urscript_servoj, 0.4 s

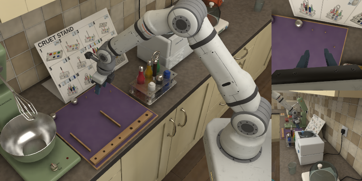R joints 27 37 98 -1 31 1, 603 -280 100, 21 -12 -97, -45 -89 1, 43. Torso joints 580. Base. Camera 450 650 1011, 0 -71 -70, -100 -1 1
servoj([0.4717, 0.6460, 1.7152, -0.0196, 0.5416, 0.0097])
rq_move(156)
set_torso([0.580])
set_base([0.000, 0.000, 0.0000])

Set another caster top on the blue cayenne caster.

servoj([0.3850, 0.9093, 1.2820, -0.0609, 0.7444, 0.1945])
